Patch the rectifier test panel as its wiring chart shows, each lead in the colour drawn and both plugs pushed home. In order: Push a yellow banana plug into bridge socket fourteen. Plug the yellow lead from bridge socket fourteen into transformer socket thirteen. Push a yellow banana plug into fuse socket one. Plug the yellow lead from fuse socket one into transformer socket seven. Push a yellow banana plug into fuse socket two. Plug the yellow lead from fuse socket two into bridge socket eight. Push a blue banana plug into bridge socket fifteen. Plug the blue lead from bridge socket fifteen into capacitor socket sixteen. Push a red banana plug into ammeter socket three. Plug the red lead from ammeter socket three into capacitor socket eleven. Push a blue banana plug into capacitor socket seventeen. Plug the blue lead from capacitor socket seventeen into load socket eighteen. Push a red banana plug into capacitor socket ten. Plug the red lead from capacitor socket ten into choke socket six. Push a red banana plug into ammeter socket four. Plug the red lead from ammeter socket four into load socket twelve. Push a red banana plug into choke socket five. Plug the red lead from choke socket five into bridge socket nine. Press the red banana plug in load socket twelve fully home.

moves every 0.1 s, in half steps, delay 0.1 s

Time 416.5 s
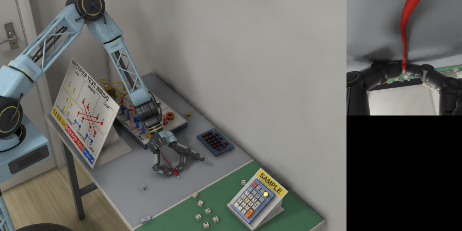C541 R505835553542570442588484544004t500485657i530616664m500512661r470612667e421689623

R501492498i500492505m500470477r500492505
R501480498t500518488i500492505r500492505
R501466498i500492505r500492504
R500466500t500515491i500492505m500474481r500494503
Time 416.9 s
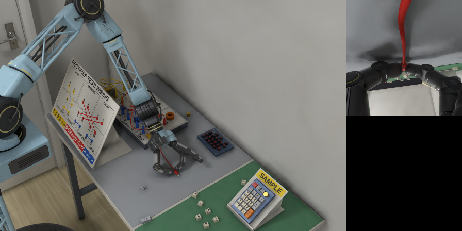C541 R505833552542570442588484544004t500485657i530608669m500512661r470602673e421685622

R498480499t500512493i500492505m500478485r500493503
Rt500509495i500491504m500483489r500493503
Rt500508495i500493504m500485490r500495502
Ri500495502
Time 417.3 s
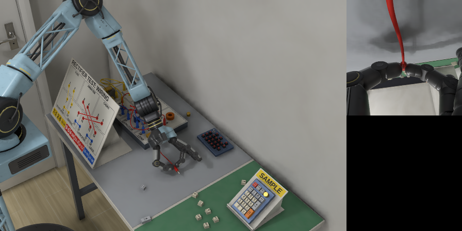C541 R505829552542570442588484544004t500484658i530597675m500511661r470594677e420683620

R501496503499498502500
R498472518499488515500r500501499e504450470
R497444535499478527500e503408442
R496426543499470534500t500509495m500484489r500502499e500388424
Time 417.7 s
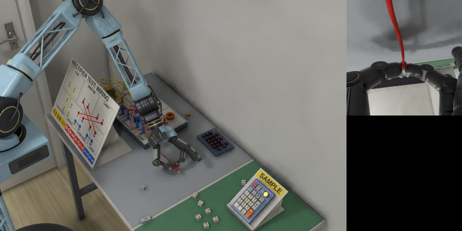C541 R505826555541572444587490549004t500484658i530594677m500511661r470593677e420674615

R495428547499468534500t500511494m500481487e507390410
R494432555501466534500t500513492i500501500m500478484
R494430563501464534500t500515491m500475482
R495426570501462534500t500517489m500473479
